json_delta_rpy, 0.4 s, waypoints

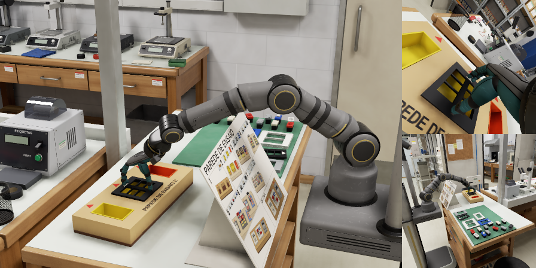R 649 177 73, 2 0 -100, 100 -9 2, 72, tips 13 -4 105, 18 81 105, 3 81 105. Base. Camera 29 1428 793, 30 -88 -38, -95 -32 0

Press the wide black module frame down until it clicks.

{"arm": {"position": {"x": -5.0, "y": -14.2, "z": 13.2}, "rotation": {"roll": -0.2, "pitch": 0.7, "yaw": 0.1}, "grip": 0.94, "thumb": {"thumb_x": 0.0, "thumb_y": 0.2, "thumb_z": 0.1}, "index": {"index_x": 0.0, "index_y": 0.8, "index_z": 0.0}, "middle": {"middle_x": 0.7, "middle_y": 2.8, "middle_z": 1.2}}}
